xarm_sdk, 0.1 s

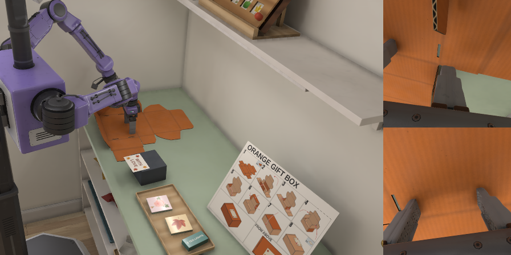R 525 111 815, 1 0 -100, 27 96 0, 88. L 558 273 860, 28 -22 -94, 29 95 -13, 0. Base. Camera -310 -1351 1874, 54 65 -53, 80 -59 9
right.set_servo_cartesian([525.2, 111.5, 814.8, 180.0, 0.4, 164.5])
right.set_gripper_position(794)
left.set_servo_cartesian([557.7, 273.3, 860.4, -171.8, 19.0, 165.7])
left.set_gripper_position(0)
base.move(0.0, 0.0, 0.0)

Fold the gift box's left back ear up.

right.set_servo_cartesian([523.3, 111.9, 802.8, 179.9, 0.0, 164.6])
right.set_gripper_position(796)
left.set_servo_cartesian([539.0, 260.8, 856.7, -177.3, 26.1, 165.1])
base.move(-0.1, 0.0, 0.0)
